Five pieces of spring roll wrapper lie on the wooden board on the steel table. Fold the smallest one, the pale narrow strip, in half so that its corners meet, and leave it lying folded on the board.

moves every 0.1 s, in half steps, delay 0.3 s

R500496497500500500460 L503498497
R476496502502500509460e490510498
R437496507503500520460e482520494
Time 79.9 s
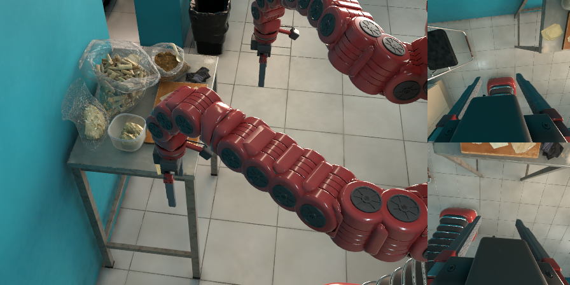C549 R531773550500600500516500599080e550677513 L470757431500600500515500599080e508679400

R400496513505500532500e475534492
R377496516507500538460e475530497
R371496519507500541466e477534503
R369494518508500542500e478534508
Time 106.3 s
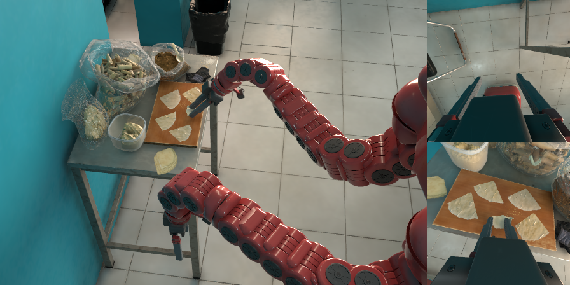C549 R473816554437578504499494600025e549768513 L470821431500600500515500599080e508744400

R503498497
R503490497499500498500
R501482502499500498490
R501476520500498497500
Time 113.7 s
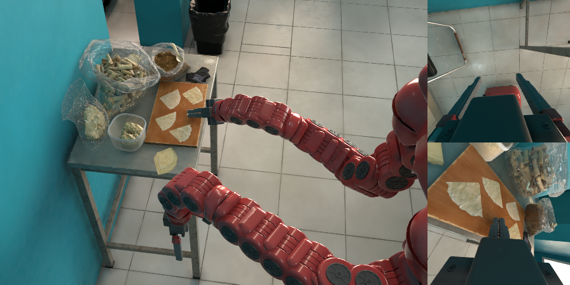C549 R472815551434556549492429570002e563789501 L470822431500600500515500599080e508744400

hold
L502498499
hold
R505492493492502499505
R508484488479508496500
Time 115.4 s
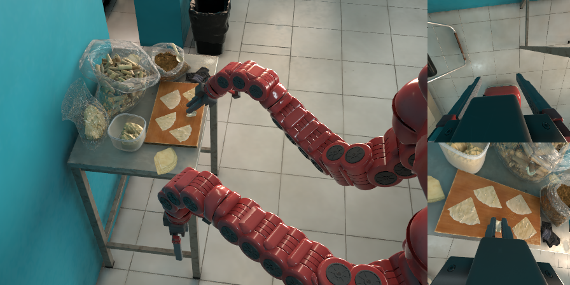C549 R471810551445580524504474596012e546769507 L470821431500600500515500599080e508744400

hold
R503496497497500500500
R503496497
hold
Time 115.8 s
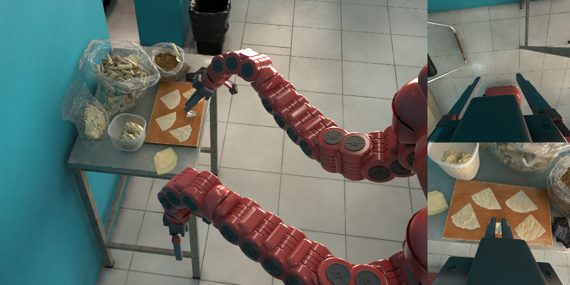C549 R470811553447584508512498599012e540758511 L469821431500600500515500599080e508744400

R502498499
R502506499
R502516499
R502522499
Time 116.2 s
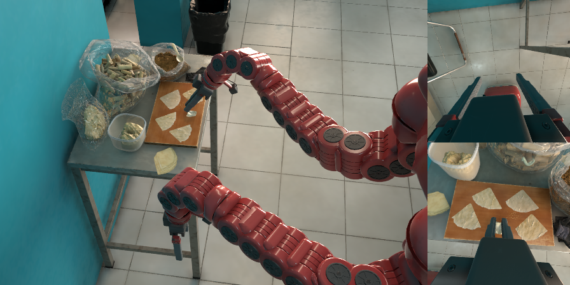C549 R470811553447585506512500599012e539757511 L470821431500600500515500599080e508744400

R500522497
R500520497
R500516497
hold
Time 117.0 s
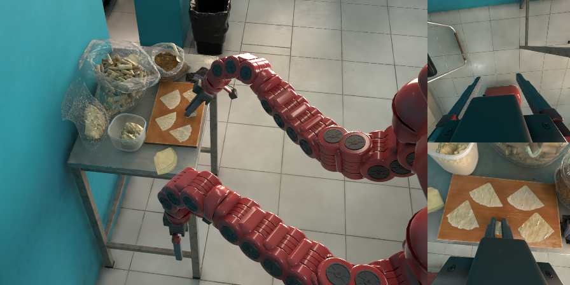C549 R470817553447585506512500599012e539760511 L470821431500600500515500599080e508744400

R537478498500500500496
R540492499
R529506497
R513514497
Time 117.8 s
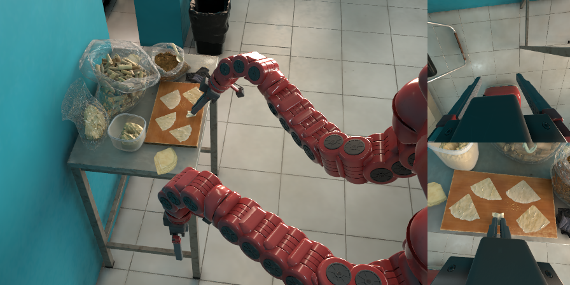C549 R475815553447585507513500599006e545763511 L470821431500600500515500599080e508744400

hold
hold
hold
R502488499
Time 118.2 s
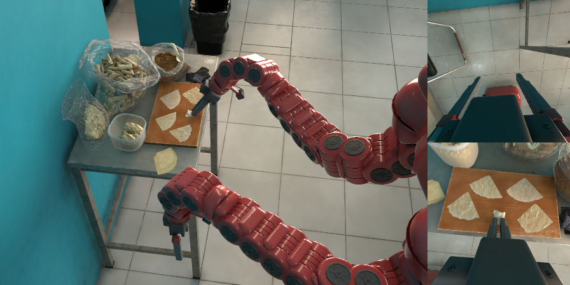C549 R475817553447585506512500599006e545764511 L470821431500600500515500599080e508744400

R504476499
R517452496
R531436493
R531446493
R521466494
hold
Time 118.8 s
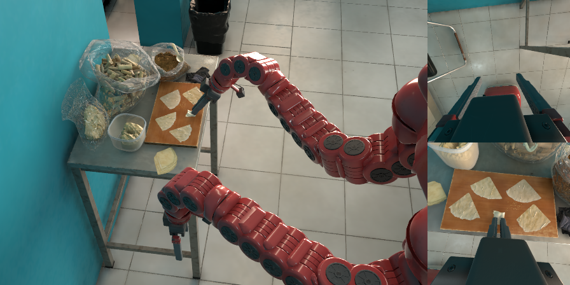C549 R476814553447585506513500599006e545763512 L469821431500600500515500599080e508744400

hold
hold
hold
R525460496500500500540
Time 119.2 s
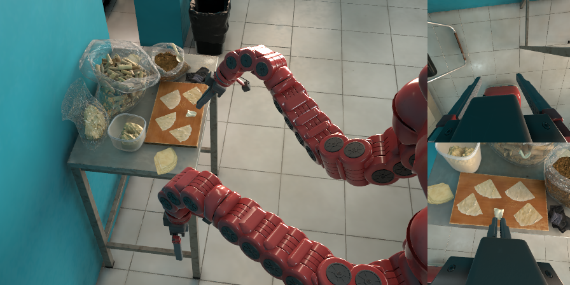C549 R480807552447585507513500599006e548761512 L470821431500600500515500599080e508744400

R546424494500500500540e538478516
R562396491500500500540e555472530
R562396491501500502540e554472536
R548426492500500500540e538478528
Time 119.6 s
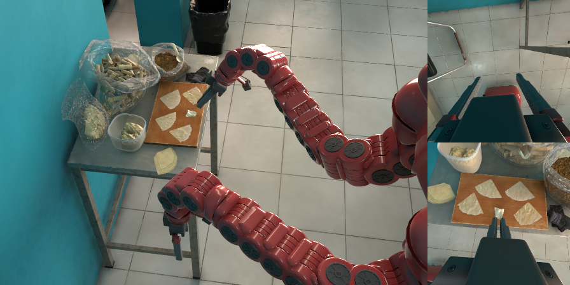C549 R481805552447585506512500599006e549760512 L469822431500600500515500599080e508744400

R528458493500500500538 L502498499
hold
L502498499
hold
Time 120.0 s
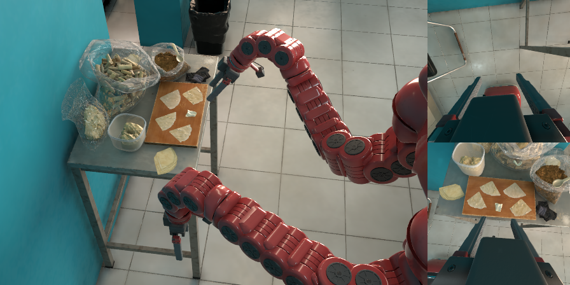C549 R490791551447585508513499599063e558756516 L470821431500600500515500599080e508744400

hold
hold
hold
hold
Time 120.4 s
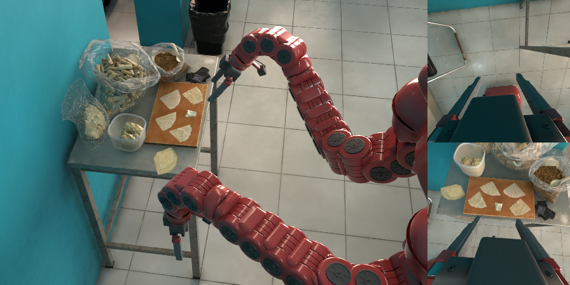C549 R491789551447585507513500599080e559755517 L470821431500600500515500599080e508744400

hold
hold
hold
hold
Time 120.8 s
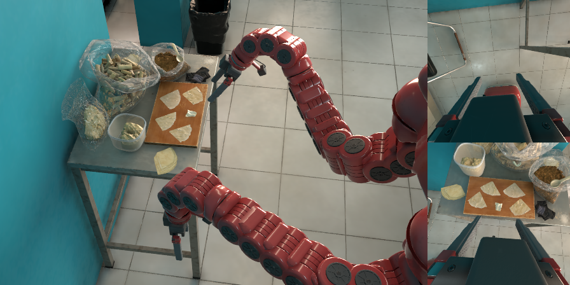C549 R491789551447585507513500599080e559755517 L470821431500600500515500599080e508744400

hold
hold
hold
hold
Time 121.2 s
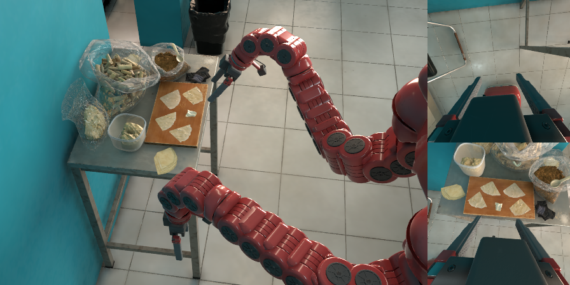C549 R491789551447585507513500599080e559755517 L470821431500600500515500599080e508744400

done
